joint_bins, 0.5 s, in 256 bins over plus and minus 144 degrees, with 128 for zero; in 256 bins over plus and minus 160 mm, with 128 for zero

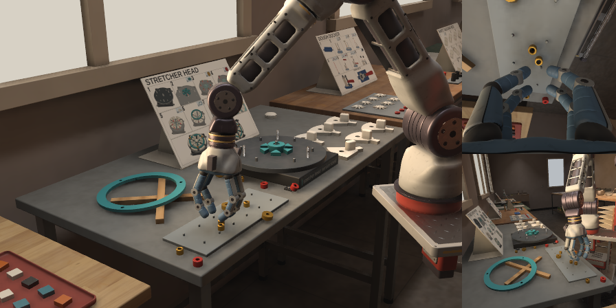R joints -5 29 107 13 37 -151, 849 85 62, 11 14 -98, -84 55 -1, 25, tips 18 -20 147, 18 20 147, -18 20 147, -18 -20 146. Torso joints 373. Base. Camera 954 1147 584, -12 -93 -34, -99 14 -2

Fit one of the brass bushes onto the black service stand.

128 130 128 129 126 127 50 128 128 128 128 128 128 128 128 128 128 128 128 128 128 128 128
